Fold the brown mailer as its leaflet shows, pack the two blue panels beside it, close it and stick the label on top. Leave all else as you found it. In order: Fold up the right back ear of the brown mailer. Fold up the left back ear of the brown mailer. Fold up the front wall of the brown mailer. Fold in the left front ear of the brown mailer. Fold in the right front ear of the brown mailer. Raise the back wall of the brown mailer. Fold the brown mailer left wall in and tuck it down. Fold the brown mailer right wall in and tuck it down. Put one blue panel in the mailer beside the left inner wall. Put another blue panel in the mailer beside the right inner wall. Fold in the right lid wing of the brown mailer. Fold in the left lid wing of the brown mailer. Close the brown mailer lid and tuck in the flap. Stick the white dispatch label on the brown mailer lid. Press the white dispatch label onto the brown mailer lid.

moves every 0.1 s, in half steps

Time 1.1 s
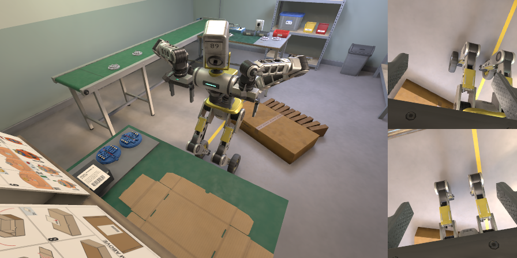C541 R483627465500600500416500554110e454585529 L557634442500600500416500554110e622590471

hold
R500496500 L500496500
R500488500e500488500 L500488500e500488500
R500476500e500474500 L500474500e500474500
R500464500e500462500 L500464500e500462500
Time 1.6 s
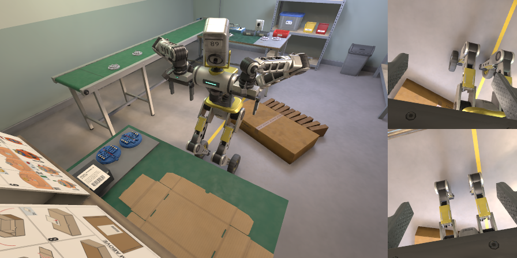C541 R483623465500600500416500554110e454582529 L557630442500600500416500554110e622588471

R500454500e502458500 L500454500e498458500
R500446500e504456499 L500448500e499454502
R500452500e502458500 L500452500e499456502
R500458500e500460500 L500458500e500458500
R500460500e500460500 L500460500e500460500
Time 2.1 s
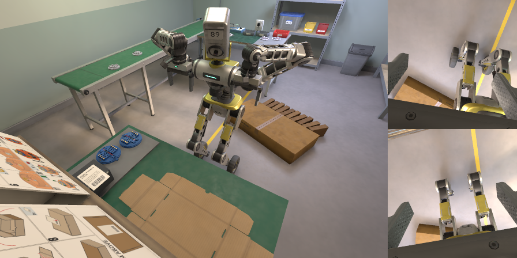C541 R483610465500600500416500554110e454571529 L557618442500600500416500554110e621576471

R500462500e500460500 L500462500e502460500
R500462500e500460500 L500462500e500460500
R500460500e500460500 L500460500e500460500
R500460500e498460500 L500462500e500460500
R500458500e500458500 L500458500e500460500
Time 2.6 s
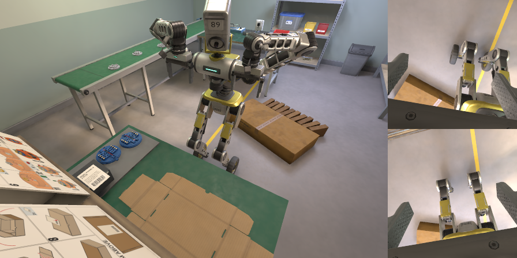C541 R483599465500600500416500554110e454560529 L557607442500600500416500554110e621565471

R500460500e500458500 L500460500e500460500
R500460500e500460500 L500460500e500460500
R500462500e498460500 L500462500e500460500
R500460500e498460500 L500460500e500460500
R500462500e498460500 L500462500e501460498
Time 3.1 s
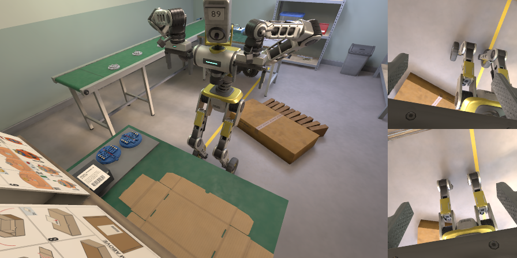C541 R483588465500600500416500554110e454549529 L557596442500600500416500554110e621554471

R500470500e496460501 L500470500e503462497
R500482500e496470501 L500482500e501472498
hold
L500498500
hold
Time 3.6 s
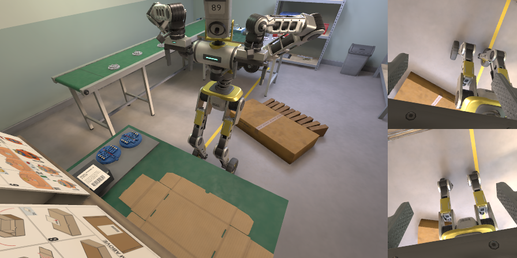C541 R483585465500600500416500554110e454543529 L557593442500600500416500554110e622549471

hold
hold
B500500501
B500500506
B500500514
B500500523
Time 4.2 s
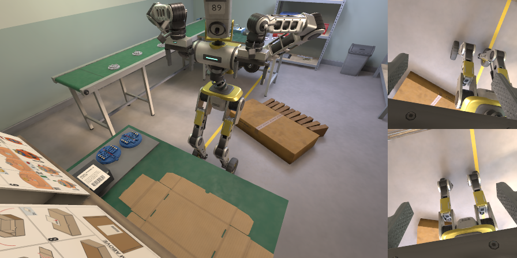C541 R484585464500600500415500553110e454543528 L558593442500600500415500553110e623548473

L502500500 B500500531
R502500500 B500500539
B500500547
B500500554
R502498500 L502500502 B500500561
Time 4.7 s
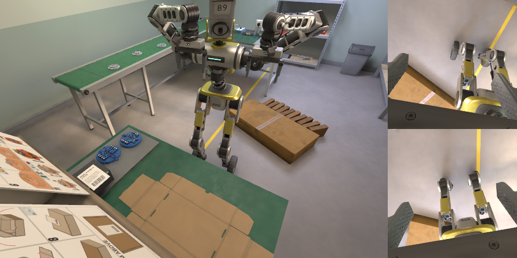C541 R496585457500600500409500541110e458543515 L573593446500600500409500541110e634549486

B500500567
B500500571
B500500575
R500500500 B500500579
B500500582
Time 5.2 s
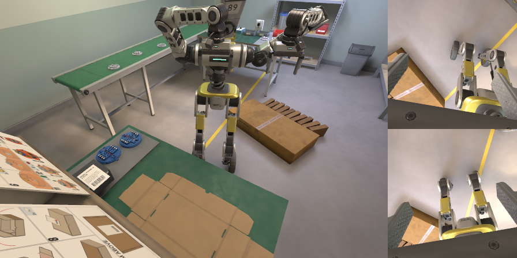C541 R525585448500600500401500513110e471543494 L601593460500600500401500512110e647549514

B500500583
B500500583
R500500500 B500500582
B500500581
B500500579
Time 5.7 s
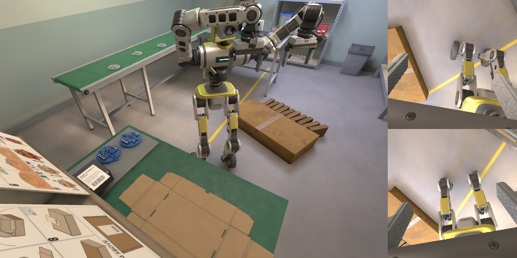C541 R556585448500600500402500482110e491543475 L625593483500600500402500482110e653549549

B500500576
B500500571
B500500566
B500500561
B500500554
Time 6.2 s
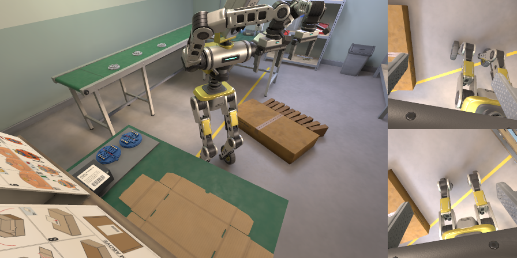C541 R579585455500600500409500459110e511543465 L638593505500600500409500459110e648549578

B500500547
R499500499 B500500540
B500500532
R499500498 L500500497 B500500523
B500500514
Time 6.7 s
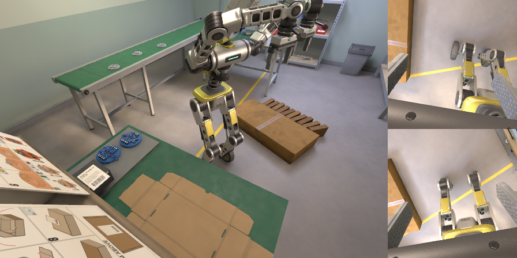C541 R594585463500600500417500445110e523543462 L644593521500600500417500445110e643549593

R499500498
B503500496
B508500485
L500500497 B513500475
R499502496 B518499466
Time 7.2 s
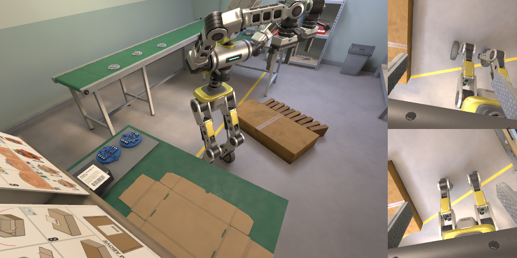C541 R593585459500600500415500447110e522543460 L644593516500600500415500447110e646549587

B524499457
L497500497 B528499448
R500500497 B532498440
L500500497 B536498434
B539498428
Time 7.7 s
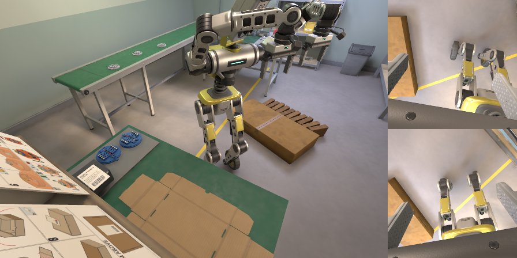C541 R581585436500600500406500465110e511543451 L643592481500600500406500465110e659548551

B541497424
B542496421
B543497420
B543497419
B542497420
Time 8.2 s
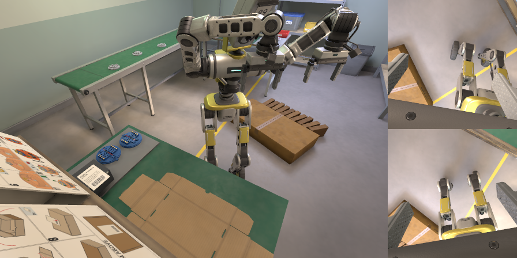C541 R556585408500600500400500494110e494543443 L629593433500600500400500494110e664548495

B541497423
R497500501 B540497426
B537497431
B534498437
B530499444
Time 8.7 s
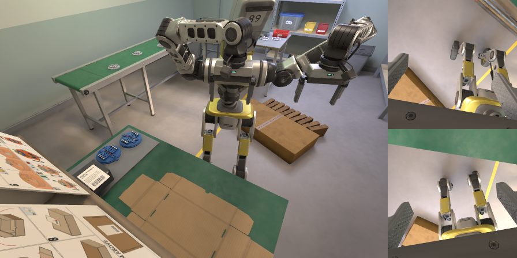C541 R527585390500600500402500521110e477543441 L604593395500600501402500521110e655548445

B526499452
B521499461
B516499470
R502500502 L502500502 B510500480
B505500491
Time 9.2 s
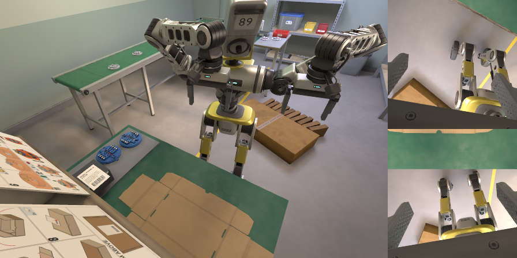C541 R511585384500600500406500534110e468543441 L588593379500600501406500534110e645548422

R504498500 L504500502
hold
R500500500
hold
hold
hold
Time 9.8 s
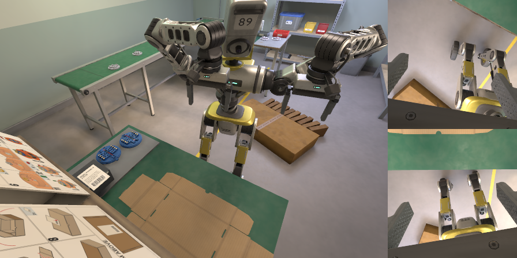C541 R511585384500600500406500534110e469543441 L588593378500600500406500534110e645548421

hold
E488509
E465527
E439546
E428554
E440545
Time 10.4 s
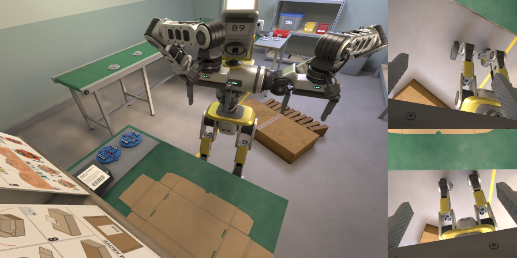C541 R511585384500600500406500534110e469543441 L588593378500600500406500534110e645548421

hold
hold
hold
hold
hold
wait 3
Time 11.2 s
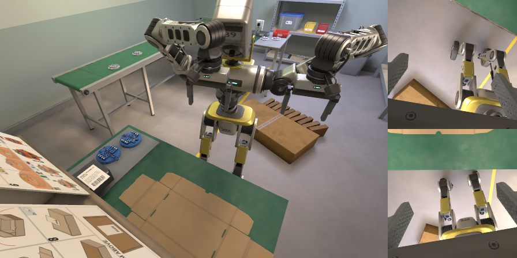C541 R511585384500600500406500534110e469543441 L588593378500600500406500534110e645548421

R506502500501502496500
R515504499499506492500
R525506497499510485500
R535508498501514480500
R544508499503520473500e492506496
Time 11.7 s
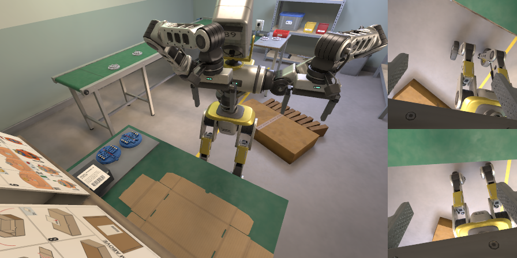C541 R518587384512599500410511543110e467544440 L588593378500600500406500534110e645548421

R554506497505526466500e491506499
R563502497507532461500e486510497
R571496498512536455500e485512493
R576488498518542451500e483514493
R579476495525548446500e481516494
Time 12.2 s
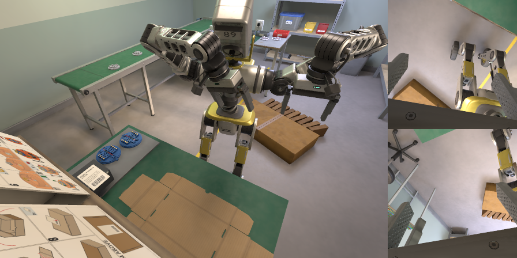C541 R536585383550587500440535572110e464547439 L588593378500600500406500534110e645548421

R578466491532552442500e478520493
R574456486541556436500e476520494
R568446482551560435500
R556436471561562433500
R540432462570564430500
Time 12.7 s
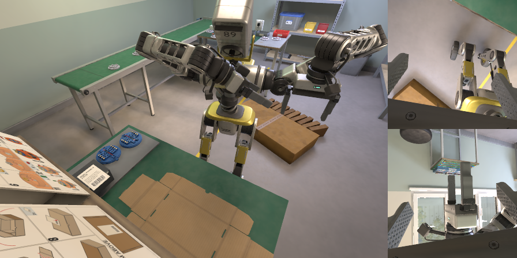C541 R553573379586551493499516599110e459552437 L588593378500600500406500534110e645548421

R520432450580564426500
R501436438590564425500
R482448428598562424500
R465466421602560423500
R447490417606558421500
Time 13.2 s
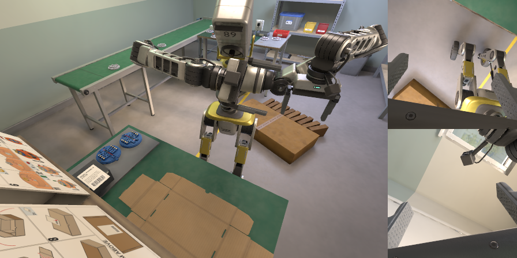C541 R550558359589503455528419551110e452559436 L588593378500600500406500534110e645548421

R431516416607558421500
R421542422609558420500
R416570437609558420500
R413594453608558423500e475536501
R413614470604560428500e480528503
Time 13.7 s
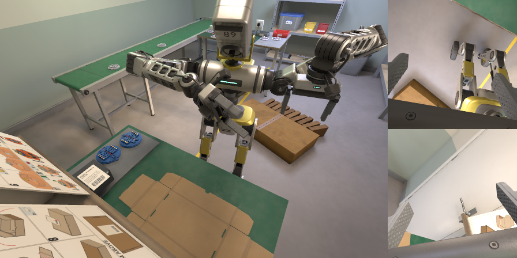C541 R528575343557515419460419457110e445569436 L588593378500600500406500534110e645548421

R412626487596562437500e482528502
R407638502588564449500e478536504
R404642516579564461500e478540504
R405640530575562471500e478544504
R412632545568558477500e481540505
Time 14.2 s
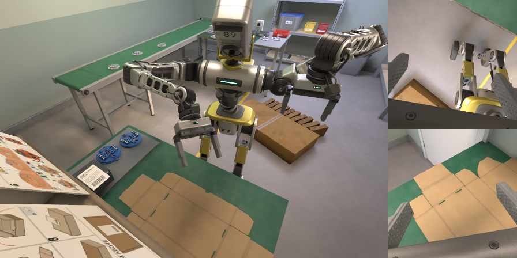C541 R503612347523561424410484460110e439579437 L588592378500600500406500534110e645548421

R422624560564554483500e481540507
R432612569561550486500e484536508
R440596575556546490500e488532507
R447582577552540496500e486530509
R458568577546534498500e488528509
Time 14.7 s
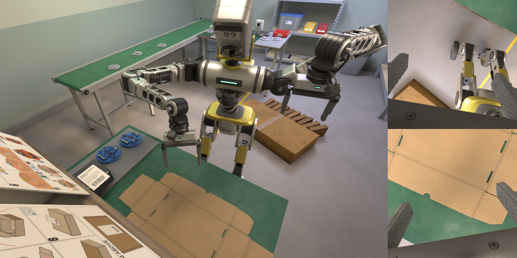C541 R488637364506589455400505496110e434589440 L588593378500600500406500534110e645548421

R464556572540532500500e490526508
R472544563534528500500e492520507
R477534555530522502500e492518507
R480526545524516502500
R485518535518512502500
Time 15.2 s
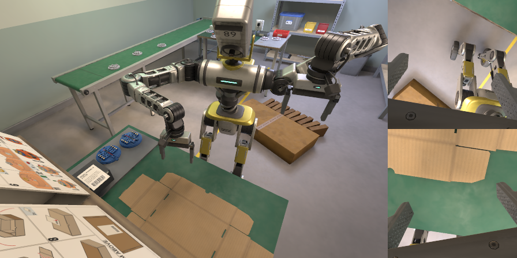C541 R480649381498599486402501522110e432594442 L588593378500600500406500534110e645548421

R492512524513508502500
R498506511
R499502503
hold
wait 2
L502500499
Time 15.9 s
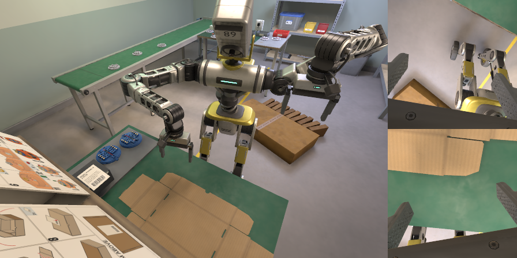C541 R479650384497599490403500524110e432594442 L588593378500600500406500534110e645548421

L505500496499498503500
L512500491498494505500
L519500487495490508500
L524500483493488511500e524522515
L529502481492486513500e528526518
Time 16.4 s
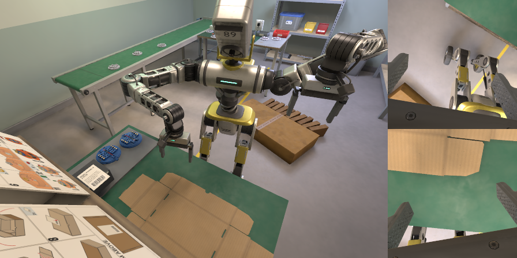C541 R479650384497599490403500524110e432594442 L592593376494600497404495528110e650552423

L534504475491484516500e534534517
L537510472492482518500e537544514
L538514469490480520500e538554512
L535518468491480522500e539562509
L530522466492482524500e538568505
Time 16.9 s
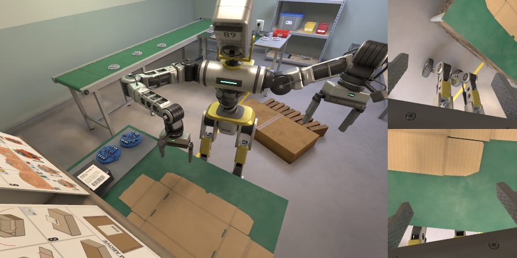C541 R479650384498599490403500524110e432595442 L602596367475596485403477511110e660565426

L522530462492482526500e533576499
L511534460493484528500e526580490
L498538458493488528500
L482538456492492526500e511590473
L462538454492496526500e500584460
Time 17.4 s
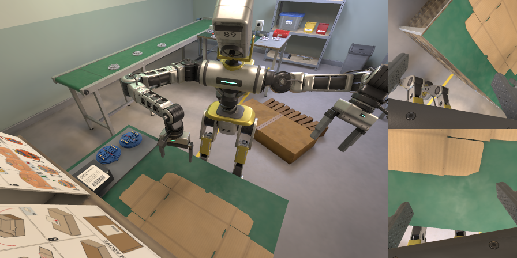C541 R479650384497599490403500524110e432595442 L601606356454585476412453503110e666587423

L443534453494500525500e487582452
L422530456494504524500e475576437
L411538466499508515500e465562434
L410554486508512505500e460548438
L413566502514514497500e457532441
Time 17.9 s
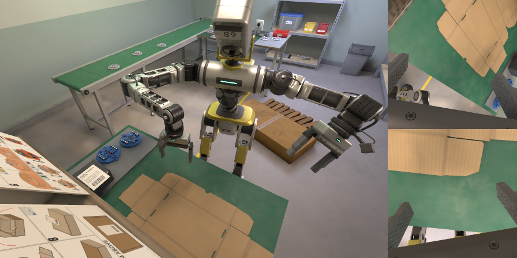C541 R479650384497599490403500524110e432595442 L580618348441579481419441507110e658606406

L415570512516516490500e454522442
L417564517512518485500e449512442
L418560521510520481500e445508443
L424556525508520480500e445500448
L430550525503518478500e441490449
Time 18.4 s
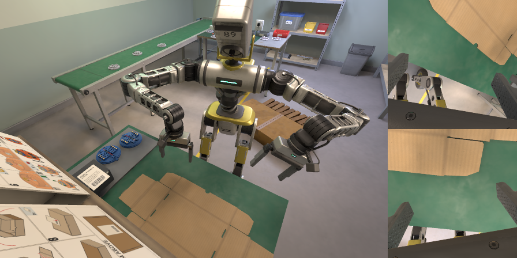C541 R479650384497599490403500524110e432594442 L558634354453588498413454517110e644609391

L439546524500518477500e443486455
L447542525497518475500e443482459
L457536522495516474500e445480465
L466532519493514475500e449474470
L473528514491512476500e453474475
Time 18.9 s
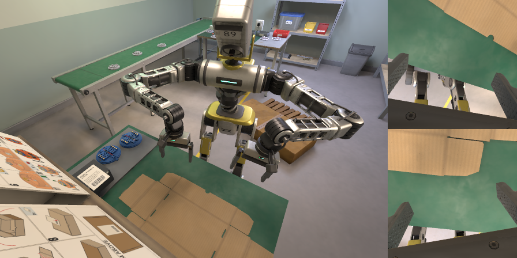C541 R479650384497599490403500524110e432594442 L546644359473596500408474531110e629604381

L481526511490512478500e461472480
L486520507491510480500e464470483
L491516503491508482500e466478487
R500498500e500500500 L494512502492506484500e471480489
Re500504500 L496510501493506488500e478482493
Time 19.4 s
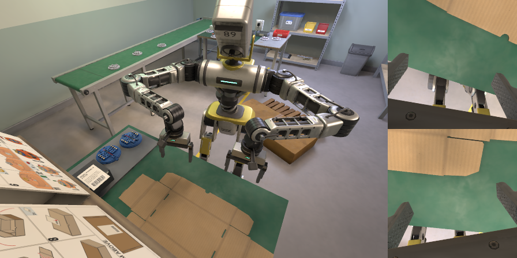C541 R479650384497599490403500524110e432595442 L543649361492599493409495540110e619597376

L497508499495504491500e483486495
L499504498495502493500e486490497
hold
hold
hold
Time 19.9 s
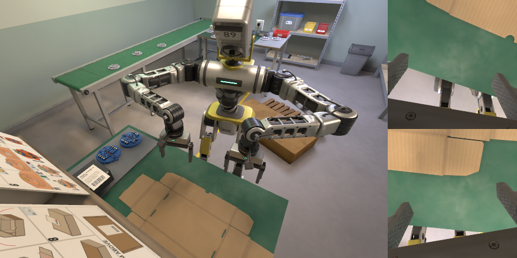C541 R479650384497599490403500524110e432595442 L543650360496599490409500542110e617595376

R484520491503514497486 L474514486498504501493
R465542481505528492462 L445530471495508504482
R447564472508540487500 L419546459493512505500
R443574472510544486500 L406552451491514505489
R460572478507532489500 L398558448491514505500
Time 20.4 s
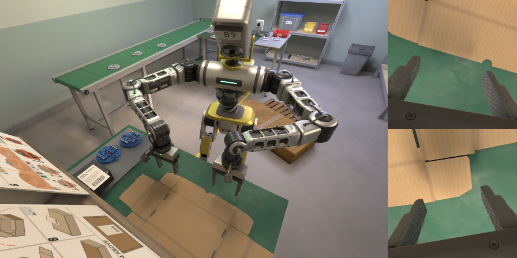C541 R468664378505600496415506552072e431602443 L524660351492599486413500550081e602600373

R483562487502514495500 L405560449491514505500
R496538495 L437566467493510505500e436528504
R500514500498500501497 L471566485e468526505
R503500501498500501497 L492550495e489522504
L497530499498500501500e497518503
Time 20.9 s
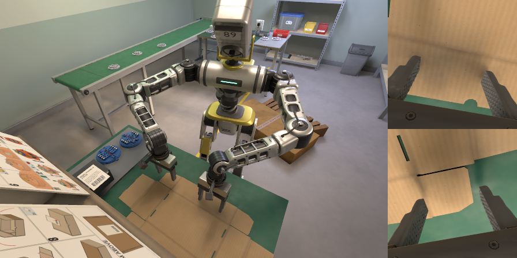C541 R468671377506600496416507555069e431606443 L513675345489598483416500555081e588608374

L498520501
L500518500
L500512500
hold
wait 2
R499520498
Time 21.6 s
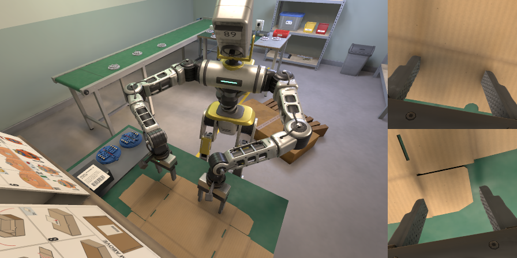C541 R468671377506600496416507554069e431606443 L513677345488598482416500555081e587609374

R499536496
R501532497
R503520497
R501514497
R501512497
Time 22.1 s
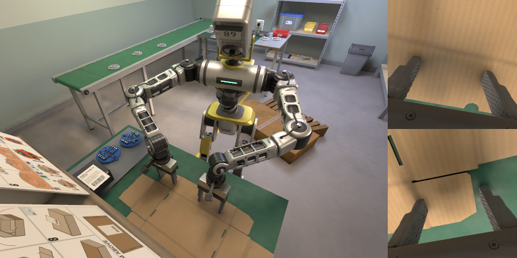C541 R468677377506600496416507554069e432609442 L513677345488598482416500555081e587609374

R505508496e505498492
R508508493e507496489
R514506491
R517506488 L500510500
hold
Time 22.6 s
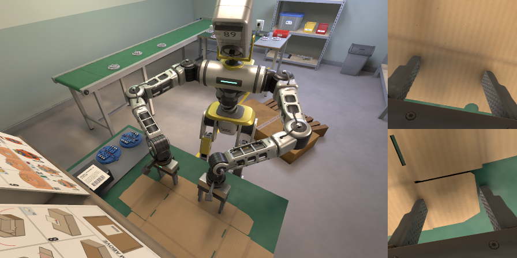C541 R469677376504600497417505555070e434608440 L513677345488598482416500555081e587610374

R509502495
R507492495
R509478495
R512468491
R516466490
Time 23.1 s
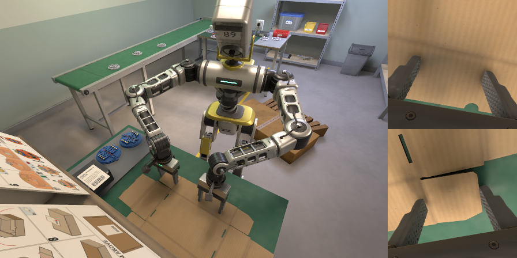C541 R470674375504600497417505555070e434607440 L513677345488598482416500555081e587610374

R519468489
R517472489498498494500
R498484501493498488500
R479500514486500478500
R474514516482500473500
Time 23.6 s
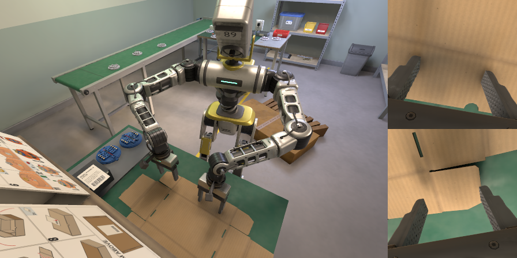C541 R470669376512599492417515554069e430606444 L513677345488598482416500555081e587610374

R484520510481500471500
R492520503483500470500
R494520502483500472500
R494512502489500483500
R498504501495500493500
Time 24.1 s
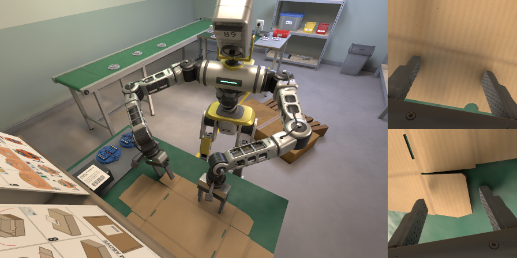C541 R467673378535591478424541550069e424612457 L513677345488598482416500555081e587610374

hold
hold
R512502491
R522502486499500498484
R515498488494500489500e500500500
